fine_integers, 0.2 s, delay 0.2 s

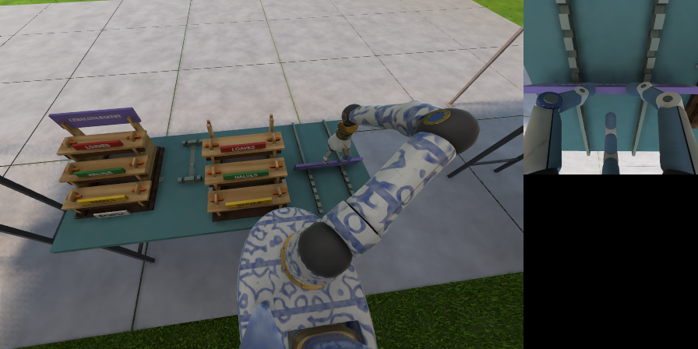R 442 -242 120, 0 -1 -100, 50 87 0, 50, tips 0 -33 147, 29 16 147, -29 17 147. Base. Head -7 60. Camera -62 143 848, 53 -6 -85, -12 -99 -1
44234,-24242,12027,8060,30304,-69,5023,0,-3287,14679,2916,1601,14681,-2872,1668,14682,0,0,0,-1219,10524

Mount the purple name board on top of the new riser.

44242,-24222,9136,8045,30339,6,5036,0,-3273,14677,2907,1607,14679,-2927,1695,14668,3,8,0,-1222,10521
